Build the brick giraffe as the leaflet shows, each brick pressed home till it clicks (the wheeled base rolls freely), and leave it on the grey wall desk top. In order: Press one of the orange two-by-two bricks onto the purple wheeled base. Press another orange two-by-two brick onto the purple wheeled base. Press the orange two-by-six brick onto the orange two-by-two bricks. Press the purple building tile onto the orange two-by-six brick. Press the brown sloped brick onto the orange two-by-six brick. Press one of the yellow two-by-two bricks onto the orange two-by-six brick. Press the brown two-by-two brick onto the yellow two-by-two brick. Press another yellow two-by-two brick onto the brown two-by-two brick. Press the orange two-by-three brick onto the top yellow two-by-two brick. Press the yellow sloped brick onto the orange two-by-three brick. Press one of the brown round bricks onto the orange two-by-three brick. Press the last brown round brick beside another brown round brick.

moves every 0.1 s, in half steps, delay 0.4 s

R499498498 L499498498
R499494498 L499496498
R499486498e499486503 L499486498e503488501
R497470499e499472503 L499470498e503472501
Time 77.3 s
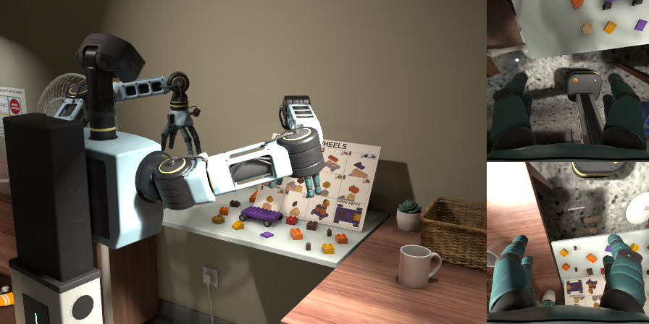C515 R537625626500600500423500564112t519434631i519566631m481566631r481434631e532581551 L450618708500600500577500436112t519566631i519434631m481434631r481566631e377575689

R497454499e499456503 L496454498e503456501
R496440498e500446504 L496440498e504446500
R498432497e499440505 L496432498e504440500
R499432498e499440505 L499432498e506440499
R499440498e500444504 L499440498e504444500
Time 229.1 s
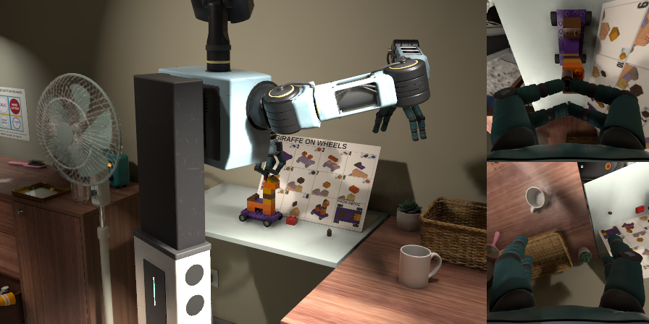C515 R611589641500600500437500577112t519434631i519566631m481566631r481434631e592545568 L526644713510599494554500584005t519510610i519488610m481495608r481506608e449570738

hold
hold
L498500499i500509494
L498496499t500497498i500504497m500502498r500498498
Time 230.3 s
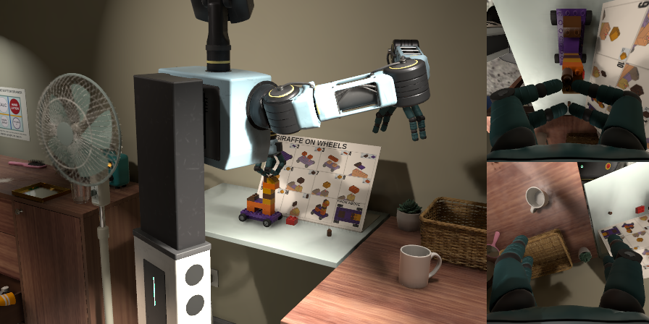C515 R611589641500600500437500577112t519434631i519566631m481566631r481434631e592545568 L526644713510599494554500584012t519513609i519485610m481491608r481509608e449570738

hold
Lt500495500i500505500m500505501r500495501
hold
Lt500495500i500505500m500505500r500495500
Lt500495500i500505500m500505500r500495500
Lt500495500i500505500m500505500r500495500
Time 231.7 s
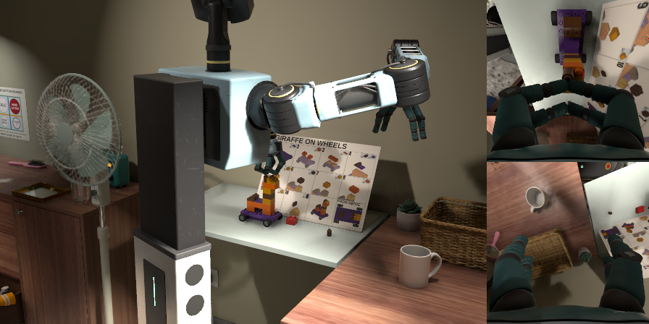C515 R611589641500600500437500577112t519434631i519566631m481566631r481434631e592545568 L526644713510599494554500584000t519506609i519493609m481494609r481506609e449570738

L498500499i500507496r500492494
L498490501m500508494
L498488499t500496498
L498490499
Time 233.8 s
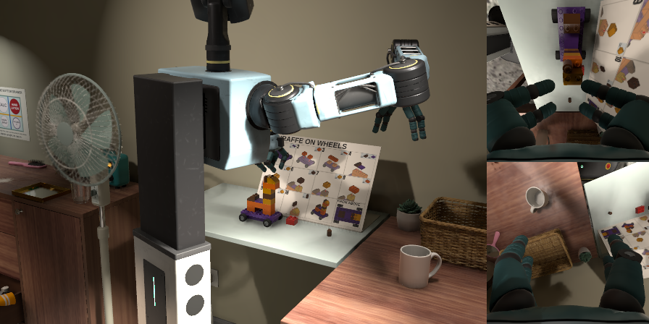C515 R611589641500600500437500577112t519434631i519566631m481566631r481434631e592545568 L528639712510599493556500583031t519523609i519477609m481476609r481524609e451569738

L601598433501526498500
L599600434501524498500
L598600434501522498500
L592592438501520498500
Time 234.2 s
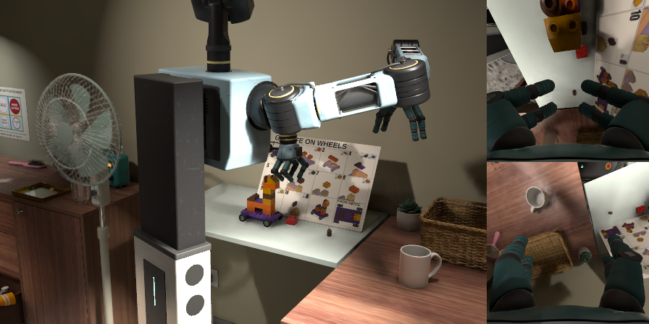C515 R611589641500600500437500577112t519434631i519566631m481566631r481434631e592546568 L544647702507599492566501575031t519523609i519477609m481477609r481523609e471573735

L584580444501516496500
L570560453503512495500
L554542464503508495500
L535524475
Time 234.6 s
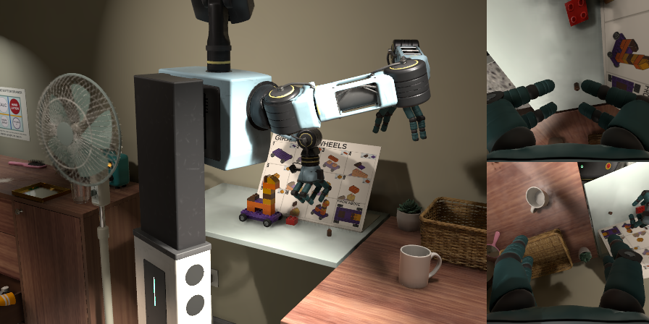C515 R611589641500600500437500577112t519434631i519566631m481566631r481434631e592546568 L560663692505599491576502565031t519523609i519476609m481477609r481523609e490583723

L519512488
hold
hold
hold
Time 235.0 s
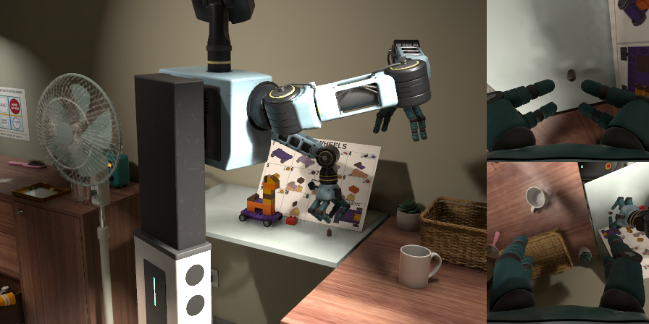C515 R611589641500600500437500577112t519434631i519566631m481566631r481434631e592546568 L573674683505599491581501558031t519523609i519476609m481477609r481523609e502590708

L498498499
hold
hold
L496510499t500495500i500505500m500505500r500495500
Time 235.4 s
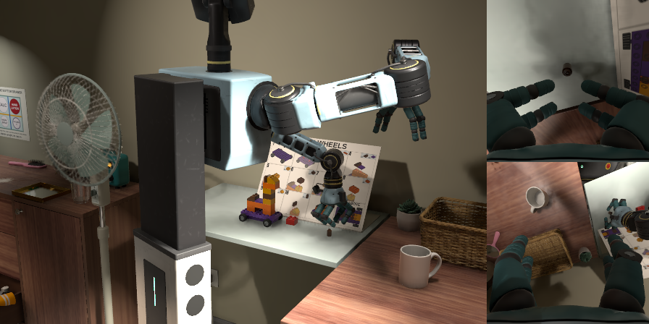C515 R611589641500600500437500577112t519434631i519566631m481566631r481434631e592545568 L576676682506599492582500558031t519523609i519476609m481477609r481523609e504591704

L494524500498500501500
L494532500t500495500i500505500m500505500r500495500
L494532502t500495500i500505500m500505500r500495500
L496524501t500495500i500505500m500505500r500495500
L496514501t500495500i500505500m500505500r500495500
Lt500495500i500505500m500505500r500495500
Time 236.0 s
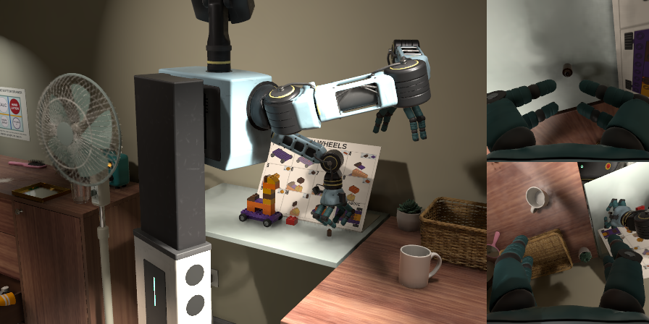C515 R611589641500600500437500577112t519434631i519566631m481566631r481434631e592546568 L575678681506599492582500558024t519520609i519480609m481480609r481520609e504592703

Lt500495500i500505500m500505500r500495500
Lt500495500i500505500m500505500r500495500
Lt500495500i500505500m500505500r500495500
Lt500500499i500500499m500505500r500495500
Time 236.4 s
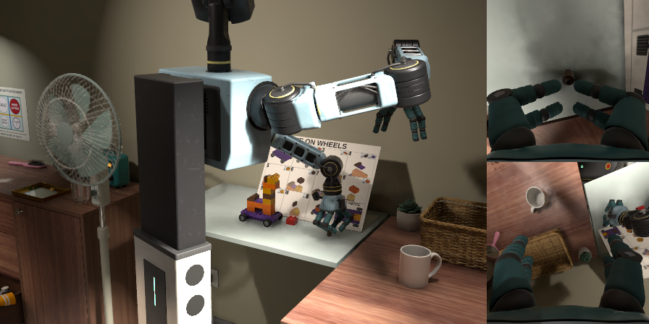C515 R611589641500600500437500577112t519434631i519566631m481566631r481434631e592546568 L575682682506599491582501558013t519514609i519485609m481486609r481514609e504594701

Lt500499499i500502498m500501499r500499499
Lt500497497i500505496m500503497r500497497
Lt500495497i500508495m500505495r500495495
Lt500494496i500509494m500506495r500494495
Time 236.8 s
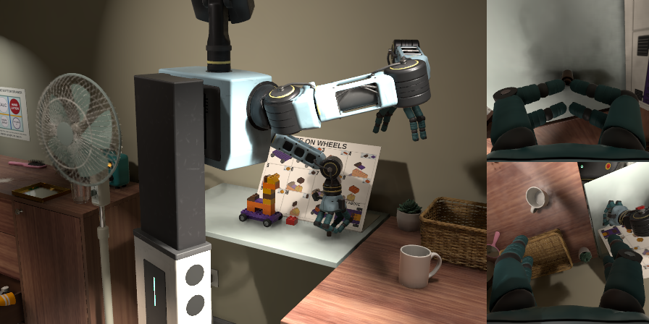C515 R611589641500600500437500577112t519434631i519566631m481566631r481434631e592546568 L575682682506599491582500558005t519510610i519488610m481492609r481509609e504594701

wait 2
L496494501
L494486502500502500500
L484466509500504500500
L471444517500508500500
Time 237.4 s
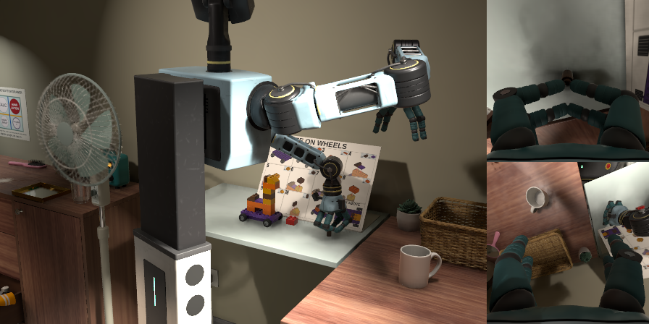C515 R611589641500600500437500577112t519434631i519566631m481566631r481434631e592546568 L575682682506599491582500558005t519510609i519488609m481494607r481506607e504594701

L452420528500510500500
L436400539500514500500
L422390548500518500500
L415386552499520502500
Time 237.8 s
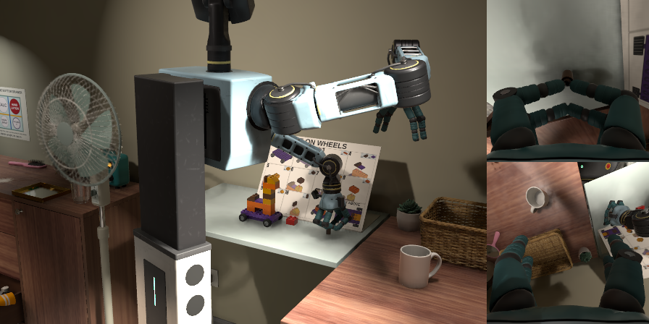C515 R611589641500600500437500577112t519434631i519566631m481566631r481434631e592546568 L574680682506599491582500557005t519510609i519488609m481494607r481506607e503593703

L410388555499520502500
L407390558499520502500
L403394561499520502500
L397400563499522502500e400442552
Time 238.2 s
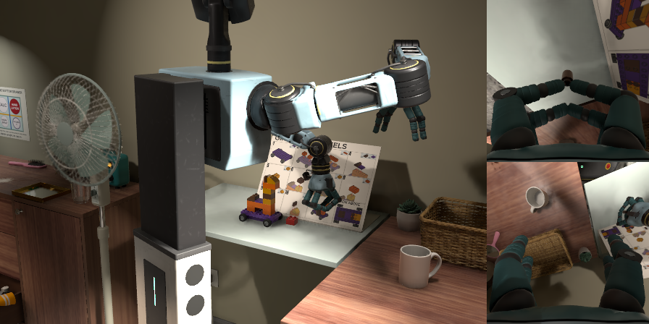C515 R611589641500600500437500577112t519434631i519566631m481566631r481434631e592546568 L565664688506599491586499550005t519510609i519488609m481494607r481506607e495585718

L394410566499522504500
L392420567499522502500
L394440564499522502500
L403460559499522502500
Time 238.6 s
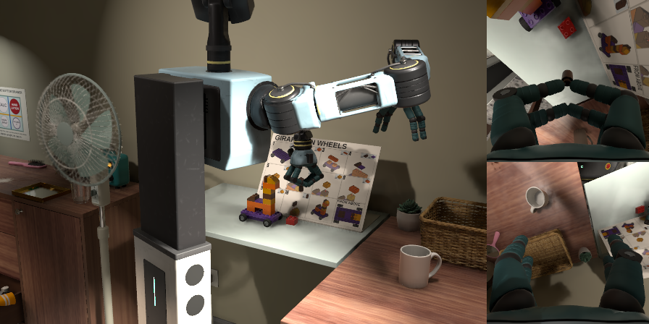C515 R611589641500600500437500577112t519434631i519566631m481566631r481434631e592546568 L550647698505599490591499540005t519510609i519488609m481494607r481506607e480575731

L422486548499518504500
L444506535501512504500
L466516520
L484514509
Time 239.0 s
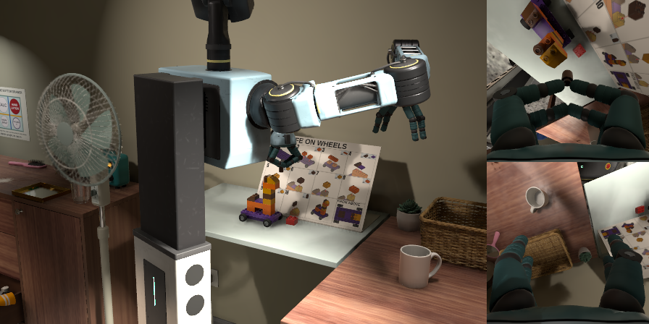C515 R611589641500600500437500577112t519434631i519566631m481566631r481434631e592545568 L534635709504599490596499529005t519510609i519488609m481494607r481506607e462568737

hold
hold
hold
hold
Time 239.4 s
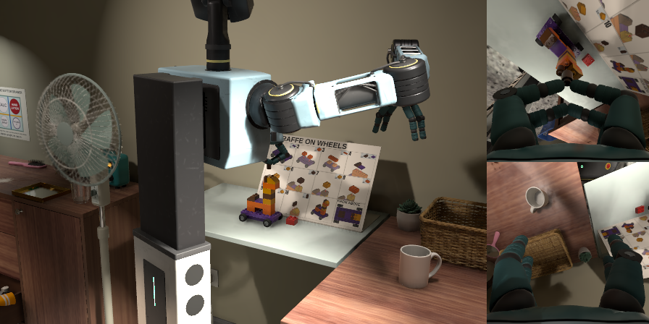C515 R611589641500600500437500577112t519434631i519566631m481566631r481434631e592545568 L525635715502599490597500523005t519510609i519488609m481494607r481506607e451567738

L497510497500502500500
L498520494
L498526494499502498500
L499524496
L498516499
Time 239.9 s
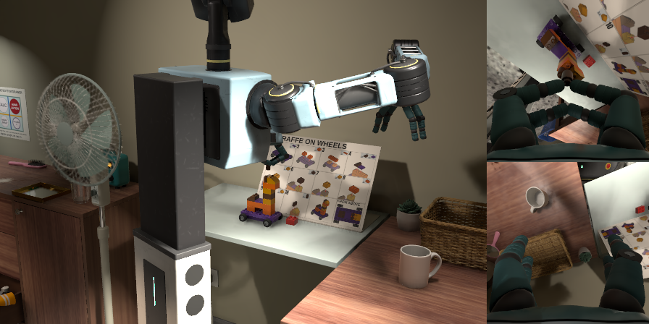C515 R611589641500600500437500577112t519434631i519566631m481566631r481434631e592545568 L525636715502599490597501523005t519510609i519488609m481494607r481506607e450567738

hold
hold
hold
hold
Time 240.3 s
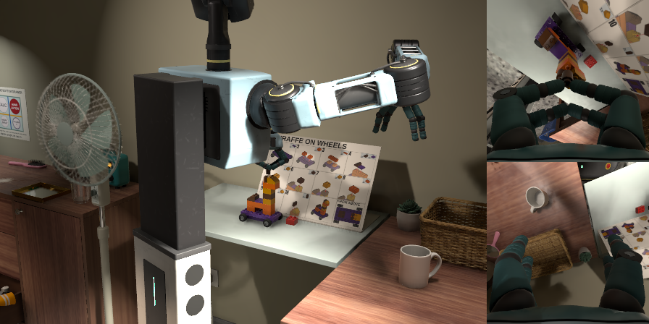C515 R611589641500600500437500577112t519434631i519566631m481566631r481434631e592545568 L525640714502599489598500522005t519510609i519488609m481494607r481506607e451568738

L500498500
L499500502500498500500
L499506502
L498512501
L499516498
L499516496
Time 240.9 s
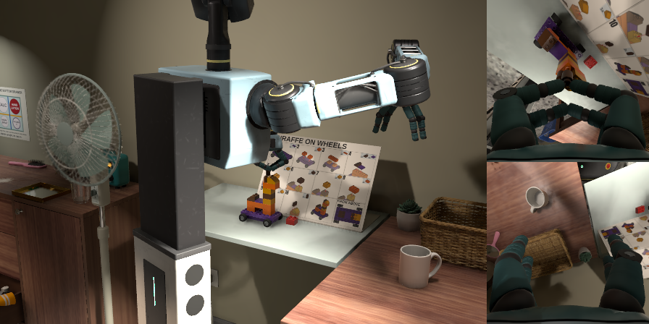C515 R611589641500600500437500577112t519434631i519566631m481566631r481434631e592545568 L525640714502599489598500522005t519510609i519488609m481494607r481506607e450569738

L499514496
L499512498
L498510499
L498508499
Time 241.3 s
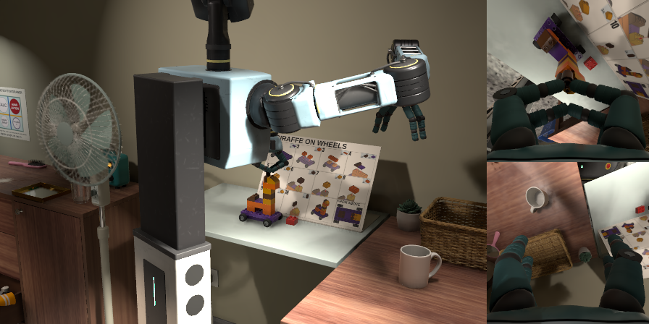C515 R611589641500600500437500577112t519434631i519566631m481566631r481434631e592545568 L525642715502599489597500522005t519510609i519488609m481494607r481506607e451569738

L498506499
L498506499
hold
hold
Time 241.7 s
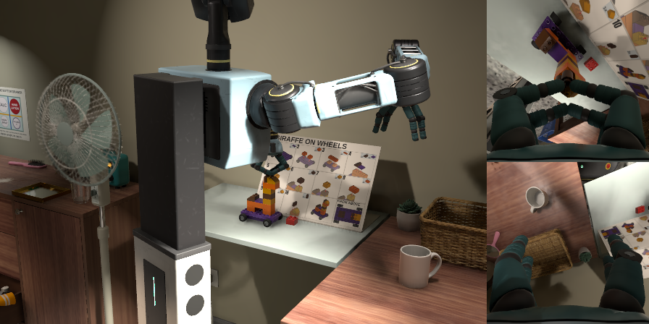C515 R611589641500600500437500577112t519434631i519566631m481566631r481434631e592545568 L525644714502599489597500522005t519510609i519488609m481494607r481506607e451570738

hold
L499504498
hold
hold
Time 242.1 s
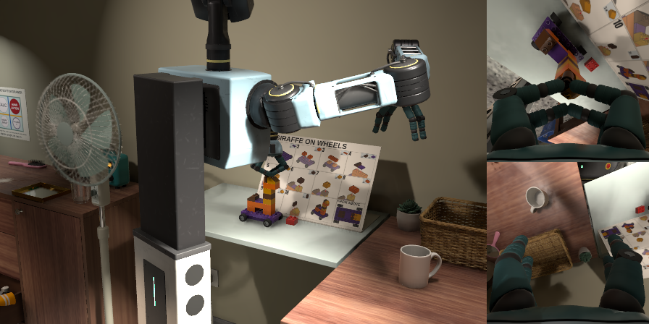C515 R611589641500600500437500577112t519434631i519566631m481566631r481434631e592545568 L525645715502599490597500522005t519510609i519488610m481494607r481506607e451571738

Lt500495497i500510492
L498502499
hold
hold
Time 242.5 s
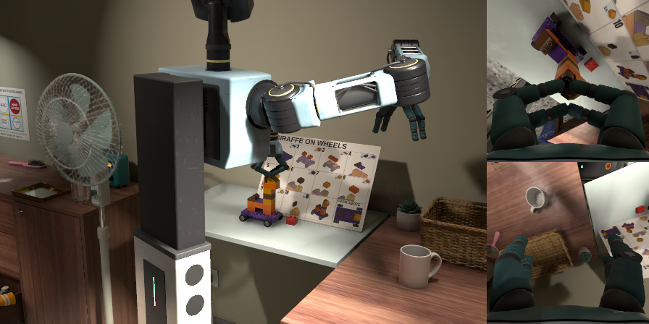C515 R611589641500600500437500577112t519434631i519566631m481566631r481434631e592545568 L525645714502599490597500522005t519510609i519488610m481494607r481506607e451571738

L498500499498500501500t500497498i500505496m500503498r500497498
L498496499t500499500i500500501m500501500r500500501
L498492499t500502500i500498500m500498500r500502500
L498490499t500505500i500495500m500496500r500504500
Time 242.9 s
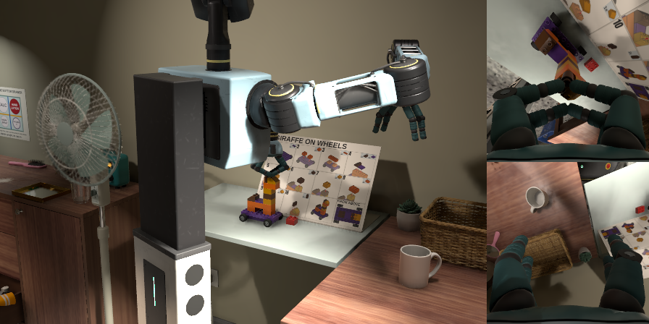C515 R611589641500600500437500577112t519434631i519566631m481566631r481434631e592545568 L525645715502599490597500522005t519510609i519488610m481494607r481506607e451571738

L497488497t500504500
L497490497i500499499m500495500r500505500
L497492497m500495501r500504501
hold
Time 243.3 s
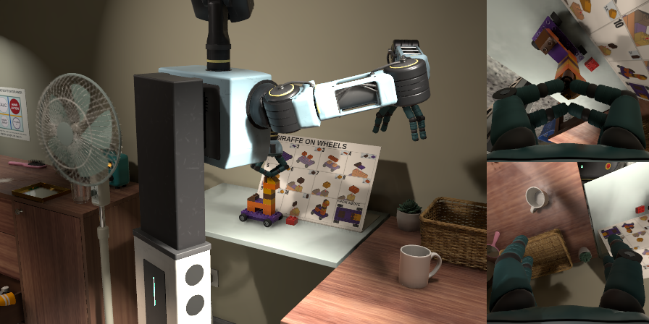C515 R611589641500600500437500577112t519434631i519566631m481566631r481434631e592545568 L525645715502599489597501522007t519510609i519487610m481493608r481507608e451571738

Li500501500r500502501
hold
hold
Lt500495500i500505500m500505500r500495500
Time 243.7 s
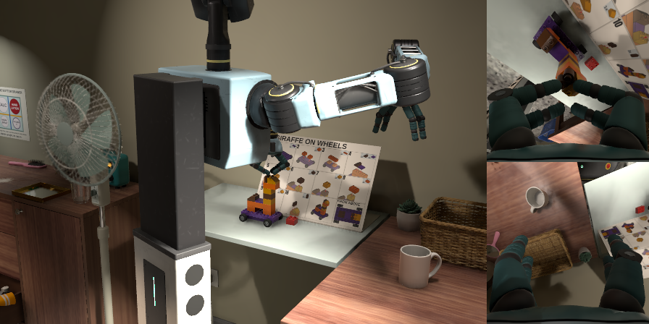C515 R611589641500600500437500577112t519434631i519566631m481566631r481434631e592545568 L524643714502599489597500522013t519514609i519485609m481488608r481512608e451570738

L499500498r500495500
Lt500495500i500505500r500495500
Lt500495500i500505500m500505500r500495500
Lt500495500i500505500m500505500r500495500
Li500505500
Lt500498499i500503498m500502499r500497498
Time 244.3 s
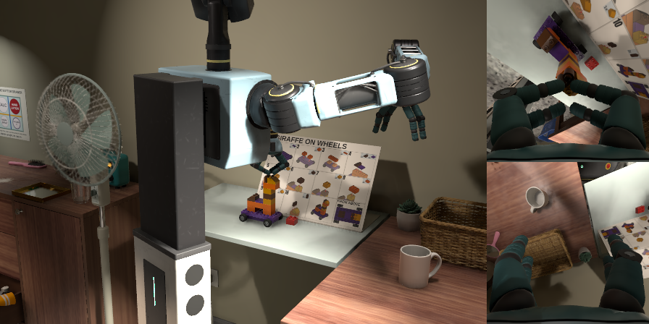C515 R611589641500600500437500577112t519434631i519566631m481566631r481434631e592545568 L524643714502599489597500522004t519509609i519489609m481490609r481510609e451570738

L498500499i500504498m500503498r500497498
L498502499t500498498
L498506499i500503498r500497498
L498510499
L498514499
L498516499t500496498i500506496m500506496r500494496
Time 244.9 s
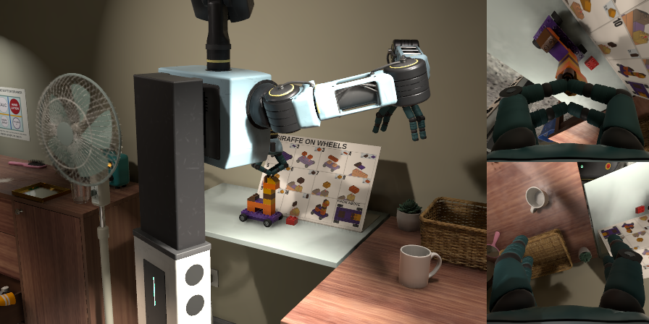C515 R611589641500600500437500577112t519434631i519566631m481566631r481434631e592545568 L524643714502599489597500522000t519506609i519493610m481493609r481506609e451570738

Lt500495497i500508495m500508494r500491494
L498506499i500508495m500508494
L498494499
L498490499
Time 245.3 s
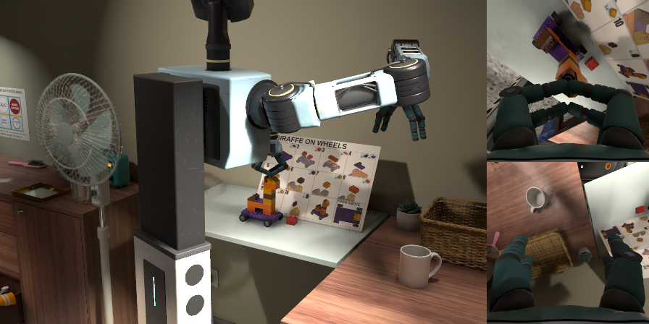C515 R611589641500600500437500577112t519434631i519566631m481566631r481434631e592545568 L524645714502599489597500522000t519505608i519494608m481494609r481506609e451571738

L498490499
L498492499i500507496m500507495r500493495
Li500508495m500508494r500492494
hold
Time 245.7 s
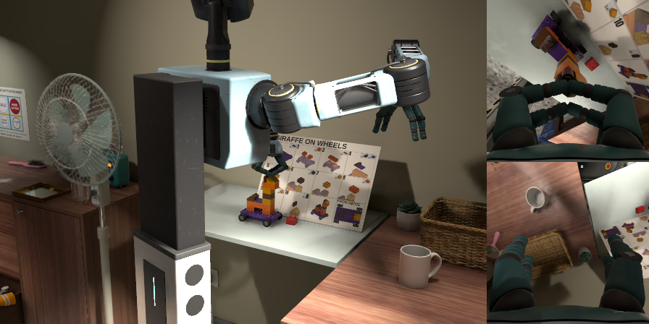C515 R611589641500600500437500577112t519434631i519566631m481566631r481434631e592545568 L524645714502599489597500522000t519505608i519494608m481494609r481505609e451571738

hold
L500496500m500507494r500493494
L499492498t500502500i500501498m500501498r500499498
L499486498t500513503i500488502m500488502r500512502
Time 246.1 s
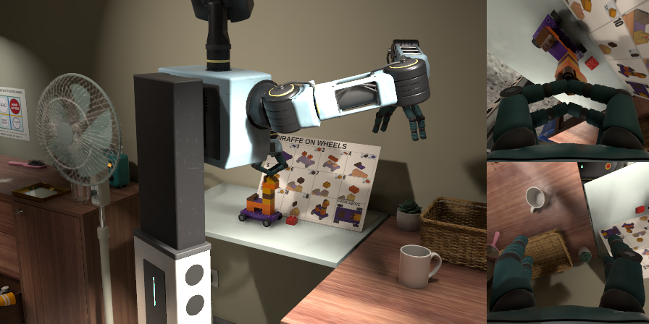C515 R611589641500600500437500577112t519434631i519566631m481566631r481434631e592545568 L524644714502599489597500522000t519505609i519494609m481494609r481505609e451570738

L498484499t500520503i500479503m500479503r500522503
L498482499t500519503i500479503m500480503r500521503e501488502
L494480500t500512501
L479466506502500501500i500494500r500506500
L457452517506500500500i500498500
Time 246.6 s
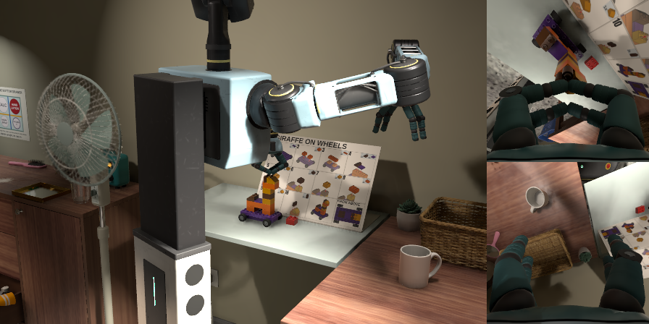C515 R611589641500600500437500577112t519434631i519566631m481566631r481434631e592545568 L524643714502599489597501522000t519509609i519492609m481492609r481507609e451570738

L427440527509500502500
L404436534511500503500
L391442540512500505500
L393454539512500505500
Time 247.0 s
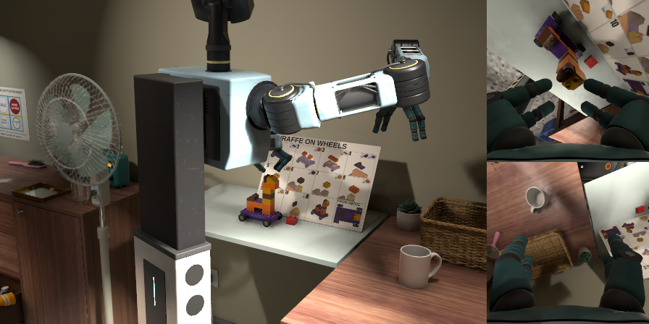C515 R611589641500600500437500577112t519434631i519566631m481566631r481434631e592545568 L524639714502599489597500522039t519527612i519472612m481473612r481527612e450568738

L408470533510500505500
L428484525
L453494516
L472498510
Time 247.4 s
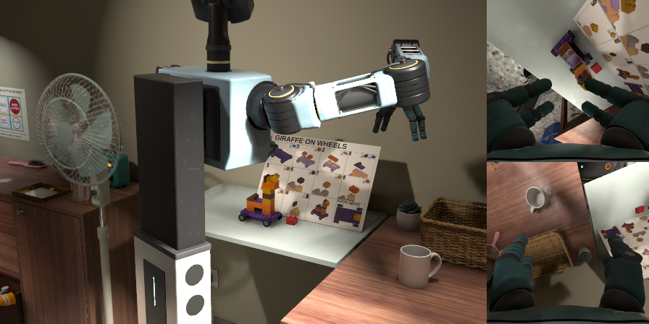C515 R611589641500600500437500577112t519434631i519566631m481566631r481434631e592545568 L511630720502600495597499523039t519528612i519472612m481472612r481528612e435564736

L485500504
hold
hold
hold
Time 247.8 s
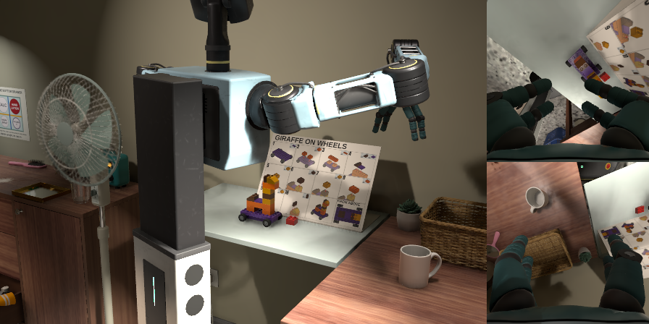C515 R611589641500600500437500577112t519434631i519566631m481566631r481434631e592545568 L498626725501600499597500523039t519528612i519472612m481472612r481528612e422563732

L499500498502500499500
hold
hold
hold
hold
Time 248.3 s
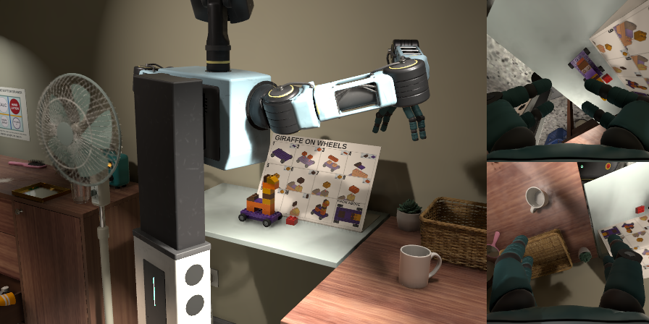C515 R611589641500600500437500577112t519434631i519566631m481566631r481434631e592545568 L496626726500600499597500522039t519528612i519472612m481472612r481528612e420563731

hold
hold
hold
hold
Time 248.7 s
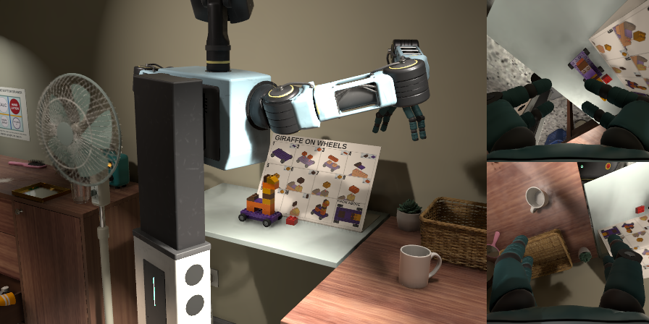C515 R611589641500600500437500577112t519434631i519566631m481566631r481434631e592545568 L496626726500600500597500522039t519528612i519472612m481472612r481528612e420564731

hold
hold
hold
hold
